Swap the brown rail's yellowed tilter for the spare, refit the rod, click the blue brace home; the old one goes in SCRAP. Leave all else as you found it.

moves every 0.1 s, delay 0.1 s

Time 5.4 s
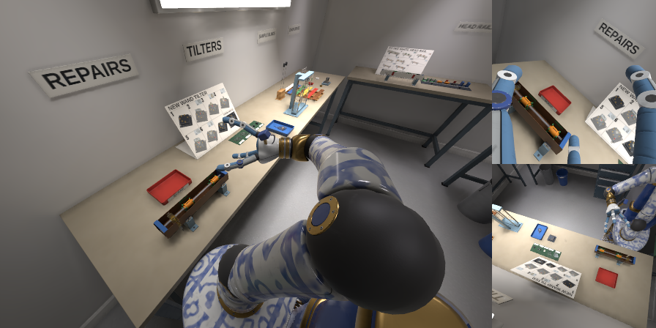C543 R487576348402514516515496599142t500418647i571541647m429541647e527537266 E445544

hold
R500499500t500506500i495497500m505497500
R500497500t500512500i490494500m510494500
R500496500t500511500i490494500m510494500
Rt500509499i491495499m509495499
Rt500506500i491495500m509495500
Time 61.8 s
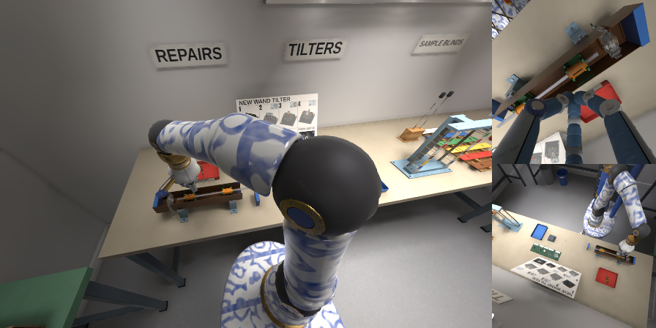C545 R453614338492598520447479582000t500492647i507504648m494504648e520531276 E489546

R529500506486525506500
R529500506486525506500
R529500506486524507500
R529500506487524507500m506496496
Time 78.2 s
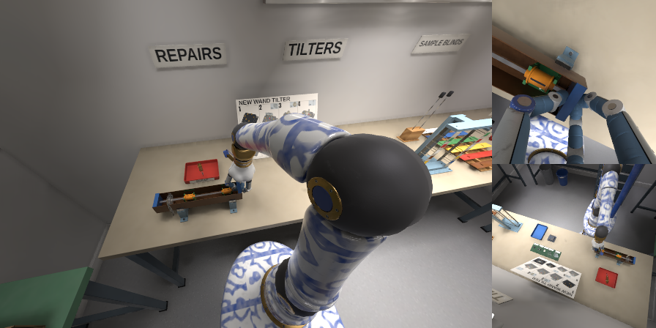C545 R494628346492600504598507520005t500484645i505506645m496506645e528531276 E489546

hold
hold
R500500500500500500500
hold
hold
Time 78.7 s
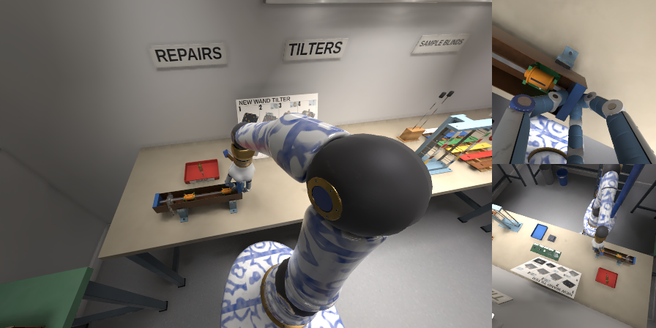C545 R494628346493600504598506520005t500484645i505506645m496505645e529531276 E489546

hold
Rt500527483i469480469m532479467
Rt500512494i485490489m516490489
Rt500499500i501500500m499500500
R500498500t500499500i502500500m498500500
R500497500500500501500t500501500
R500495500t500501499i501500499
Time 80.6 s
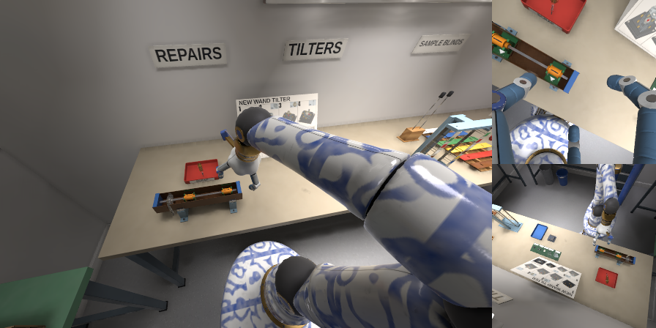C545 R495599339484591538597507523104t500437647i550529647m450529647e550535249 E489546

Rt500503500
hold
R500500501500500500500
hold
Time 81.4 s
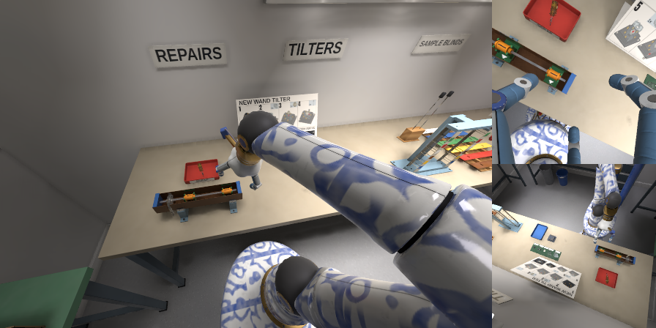C545 R495595338483588544597506523104t500439647i551530646m448530647e553536244 E489546

hold
hold
hold
hold
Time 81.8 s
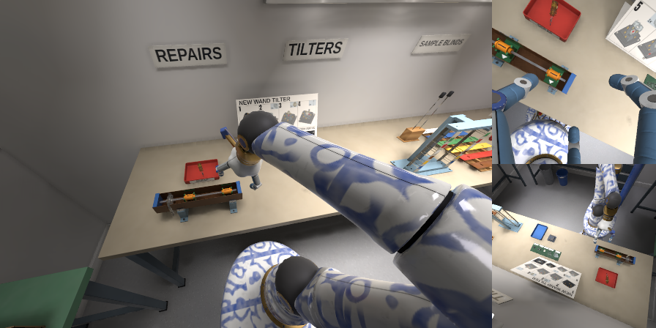C545 R495595338483588544597506523104t500439647i551530646m448530647e553536244 E489546

done
